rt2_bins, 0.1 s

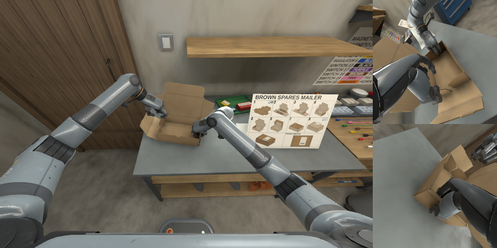R 567 -74 834, 19 -6 -98, 13 99 -3, 3, tips 16 34 123, 24 54 123, 6 54 122, -14 42 54. L 617 158 943, 10 1 -100, 6 100 1, 19, tips 17 -22 108, 26 -71 109, 6 -44 74, -13 -40 67. Base. Head 0 48. Camera 125 0 1422, 67 0 -74, 0 -100 0

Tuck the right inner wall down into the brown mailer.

0 128 128 128 128 128 128 254 128 126 129 128 129 128 128 129 129 128 128 128 128 128 128 128 128 128 204 128 128 128 128 128 128 128 128 128 128 128 128 128 128 128 128 128
